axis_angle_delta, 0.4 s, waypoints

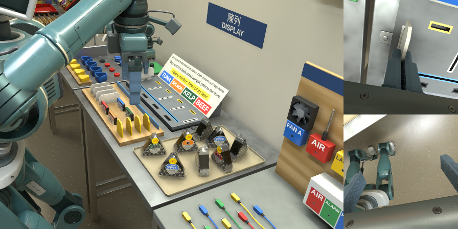R 324 -331 412, 0 0 -100, 0 -100 0, 110. L 526 539 70, 0 1 -100, 27 -96 -1, 3. Base. Camera 229 -979 725, 24 83 -50, 97 -25 7

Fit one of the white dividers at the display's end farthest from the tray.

left position: 0.0 -0.1 -1.9; gripper: 0.0
